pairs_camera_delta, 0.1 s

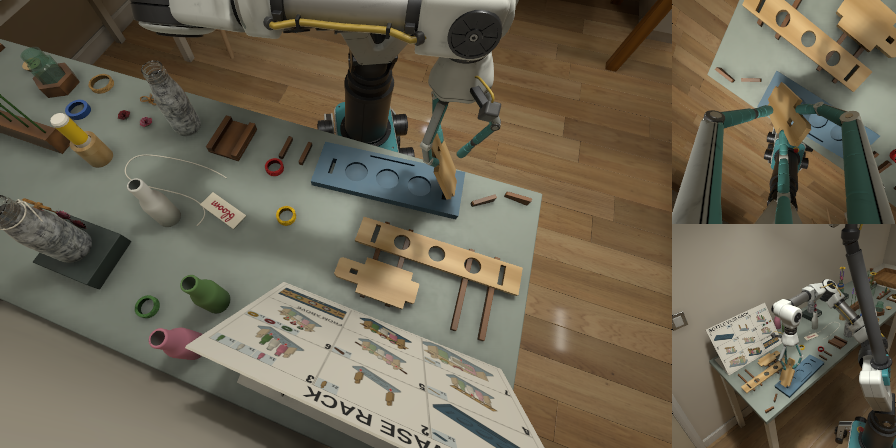R 196 -132 610, 15 45 88, -95 -18 25, 41, tips 0 -26 200, 24 13 200, -24 13 200. Base. Camera 656, -2 -41 -91

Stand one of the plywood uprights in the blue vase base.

position x=-5 y=+3 z=+11 rotation rx=+0.3 ry=-0.9 rz=+0.6 grip=-15 thumb thumb_x=+0 thumb_y=+0 thumb_z=+0 index index_x=-18 index_y=-3 index_z=-5 middle middle_x=+17 middle_y=-2 middle_z=-4 | base forward=+0 left=+0 turn_left=+0.0
